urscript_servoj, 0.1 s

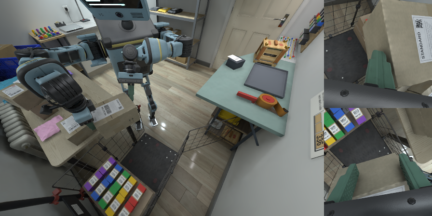R joints 137 41 -107 73 107 -104 110, 557 -341 1070, -17 -9 -98, -97 -17 19, 66. L joints 123 2 -85 96 -120 78 -88, 514 -140 1082, 59 -31 -75, -18 -95 25, 0. Torso joints 425. Base. Camera 948 -170 1490, -58 27 -77, 44 90 -2
servoj([2.3895, 0.7156, -1.8739, 1.2715, 1.8673, -1.8121, 1.9128]) # right
rq_move(102) # right
servoj([2.1502, 0.0309, -1.4847, 1.6770, -2.0926, 1.3678, -1.5383]) # left
rq_move(255) # left
set_torso([0.425])
set_base([0.000, 0.000, 0.0000])

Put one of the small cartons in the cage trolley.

servoj([2.3917, 0.7098, -1.8722, 1.2776, 1.8721, -1.8091, 1.9310]) # right
rq_move(103) # right
servoj([2.1484, 0.0269, -1.4798, 1.6773, -2.0983, 1.3501, -1.5431]) # left
rq_move(254) # left
set_base([0.000, 0.001, 0.0064])
